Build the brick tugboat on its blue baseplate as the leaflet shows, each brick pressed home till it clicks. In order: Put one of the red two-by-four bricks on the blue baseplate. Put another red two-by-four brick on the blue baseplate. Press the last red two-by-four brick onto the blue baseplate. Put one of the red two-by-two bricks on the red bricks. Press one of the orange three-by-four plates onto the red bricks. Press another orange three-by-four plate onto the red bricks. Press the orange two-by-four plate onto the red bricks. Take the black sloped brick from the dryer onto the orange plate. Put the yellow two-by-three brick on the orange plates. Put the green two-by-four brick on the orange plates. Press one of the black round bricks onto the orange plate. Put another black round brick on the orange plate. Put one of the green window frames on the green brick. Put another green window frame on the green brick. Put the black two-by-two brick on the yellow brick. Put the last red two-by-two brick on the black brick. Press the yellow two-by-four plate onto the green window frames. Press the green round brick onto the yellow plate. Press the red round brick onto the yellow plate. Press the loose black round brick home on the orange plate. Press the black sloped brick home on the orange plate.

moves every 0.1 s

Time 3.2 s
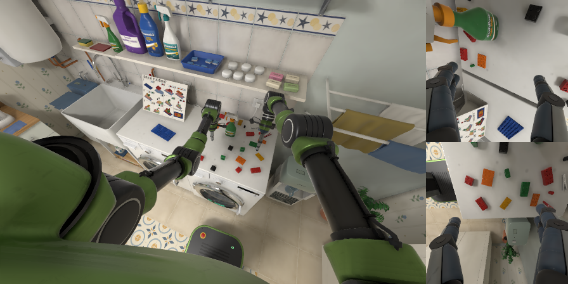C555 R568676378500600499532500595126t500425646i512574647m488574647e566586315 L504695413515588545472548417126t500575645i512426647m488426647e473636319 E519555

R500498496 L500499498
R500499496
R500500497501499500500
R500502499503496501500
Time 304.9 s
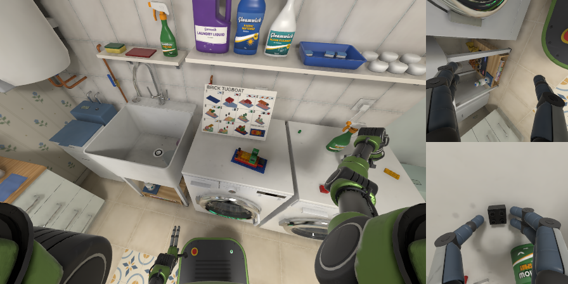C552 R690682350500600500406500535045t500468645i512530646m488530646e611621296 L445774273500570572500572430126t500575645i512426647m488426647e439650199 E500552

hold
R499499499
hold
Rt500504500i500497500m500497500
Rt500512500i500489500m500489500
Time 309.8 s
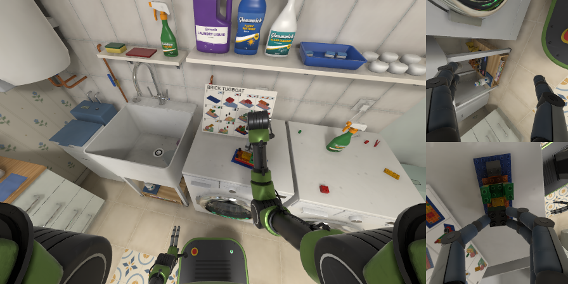C552 R549658366498600495457495410025t500480644i512522646m488522646e551652284 L446774273500570572500572430126t500575645i512426647m488426647e440650199 E500552

R487526501
R494523500
R498515499
Rt500522491
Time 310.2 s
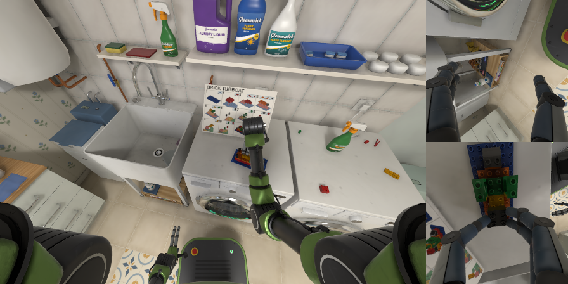C552 R546666366498600495459494409025t500480644i512522646m488522646e551654280 L446774273500570572500572430126t500575645i512426647m488426647e440650199 E500552

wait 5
R501499499
hold
hold
R500506498
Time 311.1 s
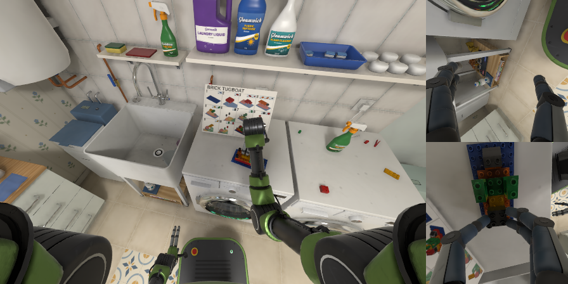C552 R546666366498600495459495409025t500480644i512522646m488522646e551654280 L446774273500570572500572430126t500575645i512426647m488426647e440650199 E500552

R500512497499499499500
R500512497
hold
hold
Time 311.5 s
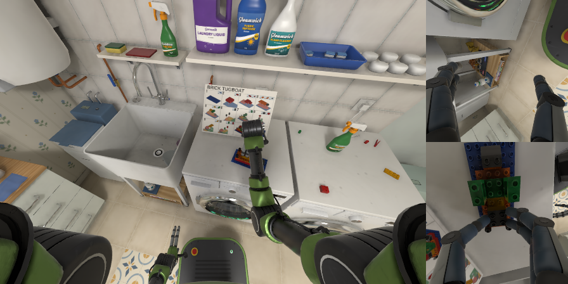C552 R546669366499600494459494409025t500480644i512522646m488522646e551654279 L446774274500570572500572430126t500575645i512426647m488426647e440650199 E500552

hold
hold
R499499499
R498500499
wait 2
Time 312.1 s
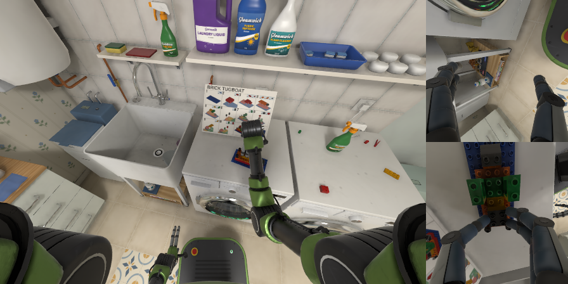C552 R546669366499600494459494409025t500480644i512522646m488522646e551654278 L446774273500570572500572430126t500575645i512426647m488426647e440650199 E500552

R500499499
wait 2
R501499499501500499500
hold
R501501499
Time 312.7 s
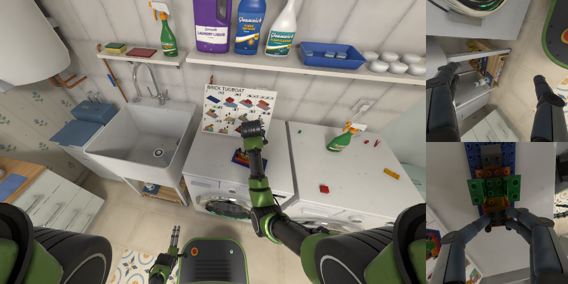C552 R546669366500600495459495409025t500480644i512522646m488522646e551655278 L446774273500570572500572430126t500575645i512426647m488426647e440650199 E500552

R500502499
R500504499500501500500
R500505499t500522491i500477490
R500508499
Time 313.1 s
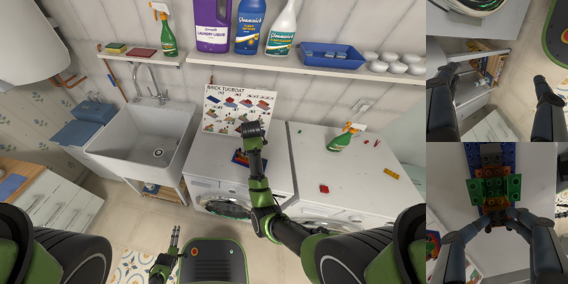C552 R546670366500600495459495409025t500480644i512522646m488522646e551655278 L446774274500570572500572430126t500575645i512426647m488426647e440650199 E500552

R500510499
R500512499
R500512499
R500512499
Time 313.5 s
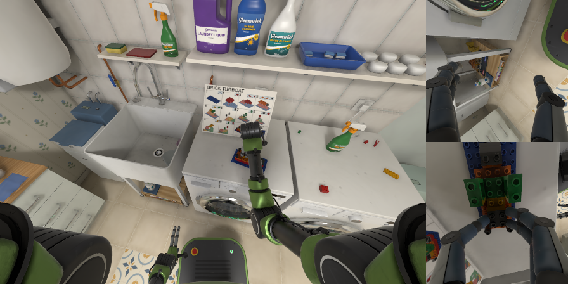C552 R546671367500600496459496409025t500479644i512522645m488522645e551655278 L446774274500569572500572431126t500575645i512426647m488426647e440651200 E500552

Rt500526488i500480493m500480493
R500509500
R500506500
R500503499
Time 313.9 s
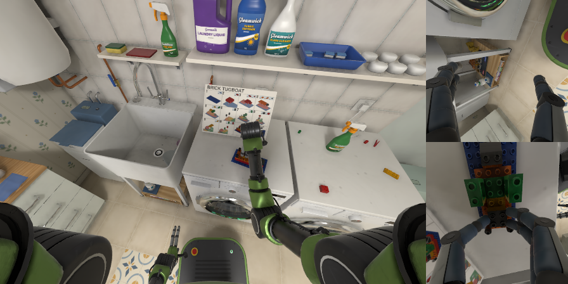C552 R546671367500600495459496409025t500480643i512522645m488522645e551655278 L446774274500569572500572431126t500575645i512426647m488426647e440650200 E500552

R500500499
hold
hold
hold
R500505499
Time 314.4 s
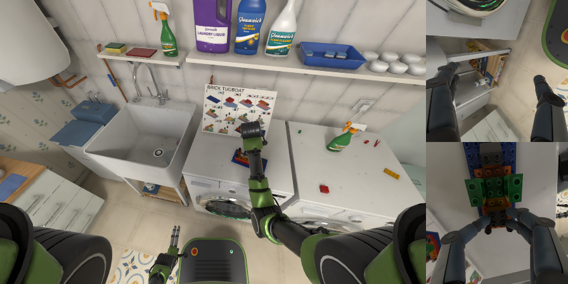C552 R546671366500600495459495409025t500480643i512522645m488522645e551655278 L446774274500570572500572430126t500575645i512426647m488426647e440650199 E500552

R500509499
R500513499
R500515499
R500516499
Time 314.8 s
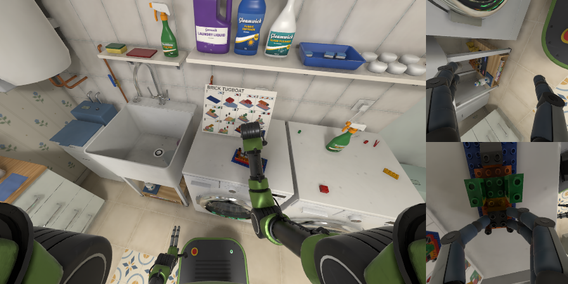C552 R546672367500600496459496409025t500481643i512523645m488523645e551655278 L446774274500569572500572431126t500575645i512426647m488426647e440651200 E500552

R500515499
R500511498
R500507498
R500503498
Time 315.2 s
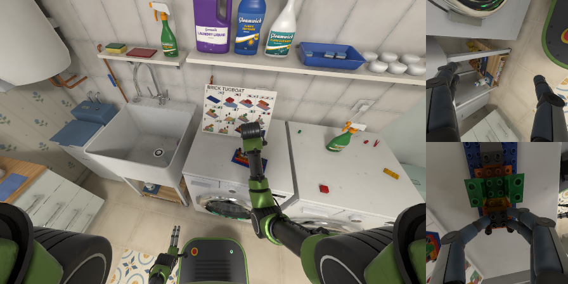C552 R546672367500600496459496409025t500481643i512523645m488523645e551655278 L446774274500569572500572431126t500575645i512426647m488426647e440650200 E500552

R500500498
hold
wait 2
R500500499t500512496i500489497m500489497
R500499499t500500499i500499500m500499500
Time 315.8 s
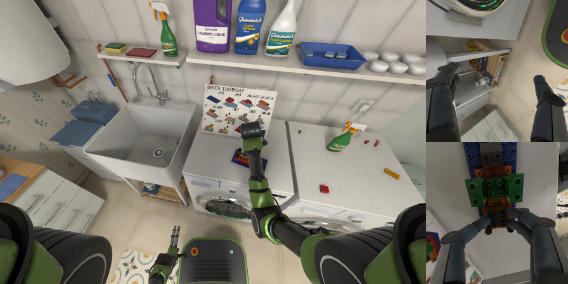C552 R546671366500600495459495409026t500480643i512523646m488523646e551655278 L446774274500570572500572430126t500575645i512426647m488426647e440650199 E500552

Rt500499500i500501500m500501500
R500498499t500498500i500503500m500503500
R500495499t500498500
R500491499t500499500
R500484499
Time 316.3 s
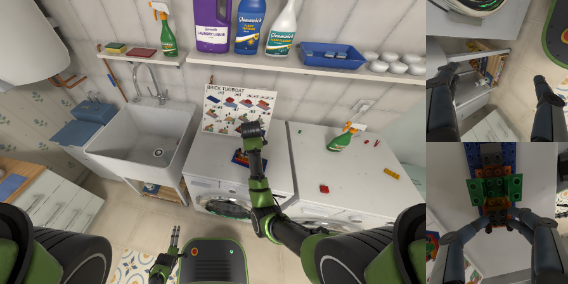C552 R546670366500600495459495409032t500477643i512526646m488526646e551655278 L446774273500570572500572430126t500575645i512426647m488426647e440650199 E500552

R500478499t500497501
R500473500t500496501i500501500m500501500
R500471500t500495502
R500479499
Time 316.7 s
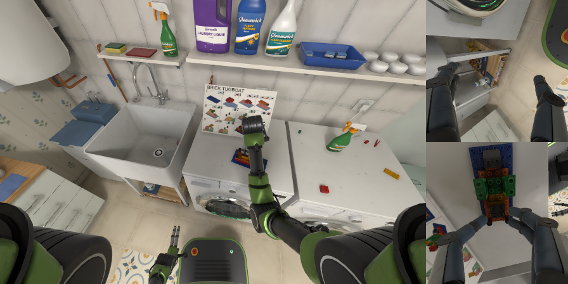C552 R546662366500600495459495409036t500474644i512527646m488527646e550653282 L446774273500570572500572430126t500575645i512426647m488426647e440650199 E500552

R500488499t500497501
hold
hold
hold
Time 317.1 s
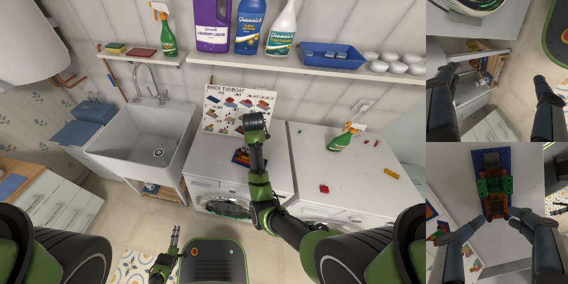C552 R546659366500600495459495409039t500471645i512527646m488527646e550652283 L446774273500570572500572430126t500575645i512426647m488426647e440650199 E500552

R511489494t500497500i500504500m500504500
R524480488500501500500
R543482478500508500500t500497500
R558493470501516500500
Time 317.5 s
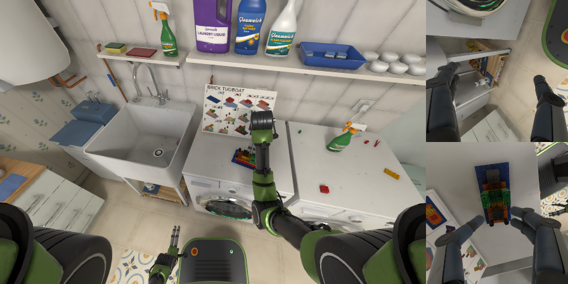C552 R555654362499600495455495411045t500468645i512531646m488531646e552652283 L446774273500570572500572430126t500575645i512426647m488426647e440650199 E500552

R568504465501525500500
R572509463501531499500
R573512463500535499500
R574513462500537498500
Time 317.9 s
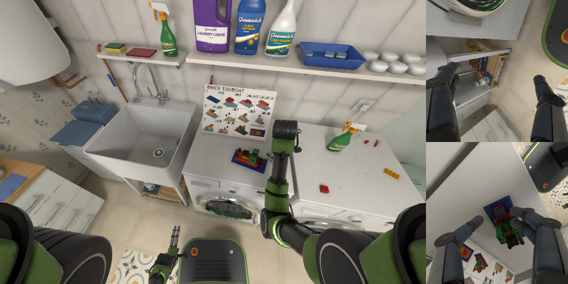C552 R579657350498600497426496433046t500468645i512531646m488531646e559656275 L446774274500570572500572430126t500575645i512426647m488426647e440650199 E500552

R574513462501539498500
R574512462501540498500
R574513462501540498500
R574513463500539498500
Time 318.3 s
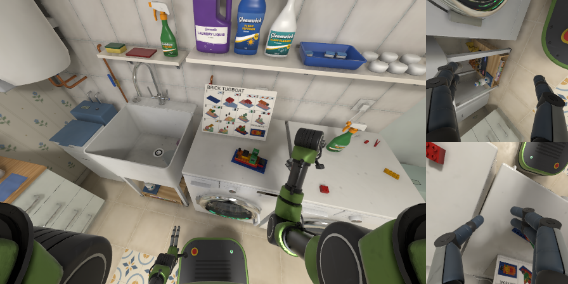C552 R604662337498600499404498473046t500468645i512531646m488531646e564658269 L446774274500570572500572430126t500575645i512426647m488426647e440650199 E500552

R574513463500537498500
R573513463500535498500
R569513465500531498500
R563513468500525498500
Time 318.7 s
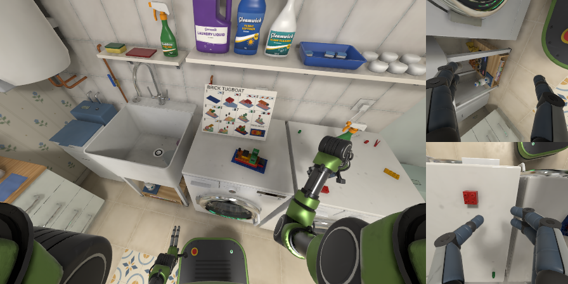C552 R628666325499600500401499512046t500468645i512531646m488531646e571657267 L445774274500570572500572430126t500575645i512426647m488426647e440650199 E500552

R552516474499516498500
R539518480499509498500
R523515488
R510508494500501499500
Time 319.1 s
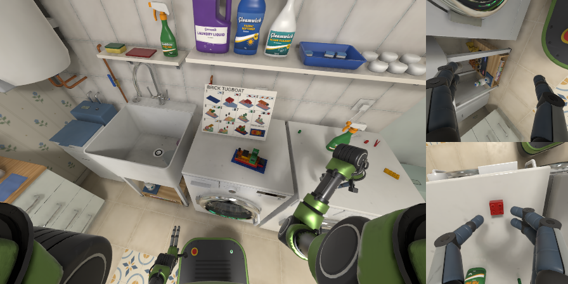C552 R641672319500600499403500523046t500468645i512531646m488531646e575657266 L445774274500570572500572430126t500575645i512426647m488426647e440650199 E500552

hold
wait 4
R499499500
hold
hold
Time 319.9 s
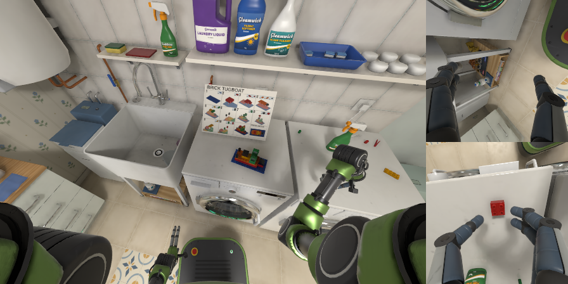C552 R641672319500600500403500523046t500468645i512531646m488531646e575657265 L445774274500570572500572430126t500575645i512426647m488426647e440650199 E500552

R499513501
R498526502500499500500
R498532502
R499527501
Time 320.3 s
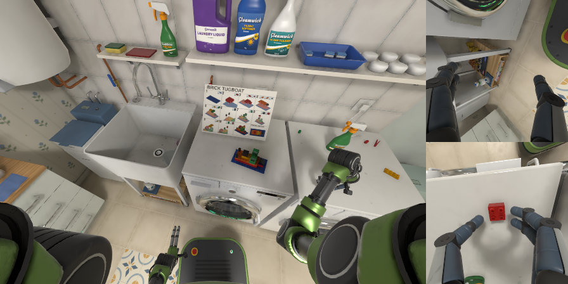C552 R641680320500600499402500522046t500468645i512531646m488531646e573658264 L445774274500570572500572430126t500575645i512426647m488426647e440650199 E500552

R499516500
hold
hold
hold
Rt500504500i500497500m500497500
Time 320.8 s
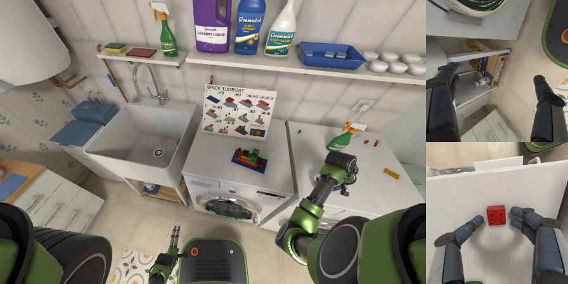C552 R641683320500600499402500522046t500468645i512531646m488531646e572658262 L445774274500570572500572430126t500575645i512426647m488426647e440650199 E500552

Rt500512500i500489500m500489500
hold
Rt500512500i500489500m500489500
Rt500499500i500500501m500500501
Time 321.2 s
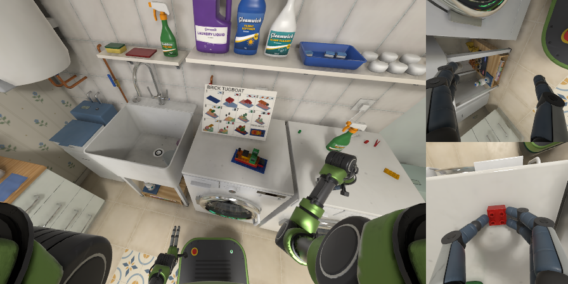C552 R641683320500600500402500522028t500477646i512523647m488523647e572658262 L445774274500570572500572430126t500575645i512426647m488426647e440650199 E500552

Rt500510496i500494498m500494498
Rt500520491i500485495m500485495
Rt500528486i500479491m500479491
Rt500526488i500479492m500479492
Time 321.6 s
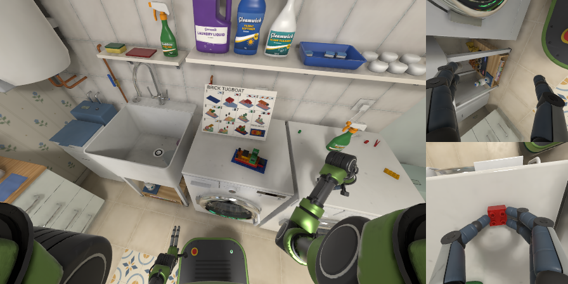C552 R641683320500600499402500522025t500480644i512523646m488523646e572658262 L445774274500570572500572430126t500575645i512426647m488426647e440650199 E500552

R500496499i500477491m500477491
R500492499
R500485500
R500480500
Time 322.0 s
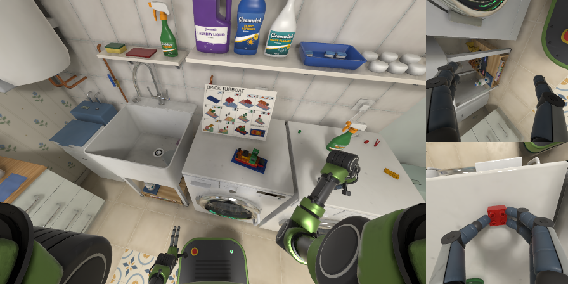C552 R641680320500600500402500522025t500480644i512522646m488522646e572658263 L445774274500570572500572430126t500575645i512426647m488426647e440650199 E500552

R499474500
R499472499
R499478499
hold
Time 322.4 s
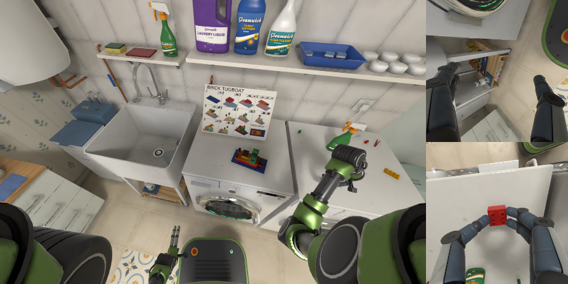C552 R641672320500600500402500522025t500480644i512522646m488522646e575657266 L445774274500570572500572430126t500575645i512426647m488426647e440650199 E500552

hold
hold
hold
R486494509
R471488519501498500500
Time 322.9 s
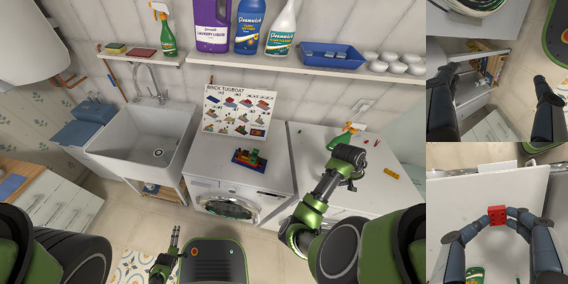C552 R639671321500600500402500522025t500480644i512522646m488522646e575657266 L445774274500569572500572431126t500575645i512426647m488426647e440650199 E500552

R453483531501492500500
R443482537500484501500
R436482541500476501500
R433483543500470502500
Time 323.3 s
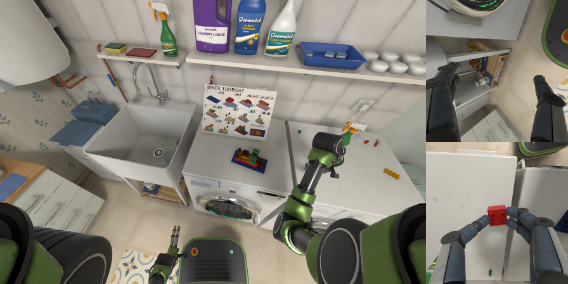C552 R620665334500600500400500503025t500480644i512522646m488522646e570656270 L446774274500570572500572430126t500575645i512426647m488426647e440650199 E500552

R431483543500465502500
R431483543500463502500
R430483542500461502500
R429484541499460503500
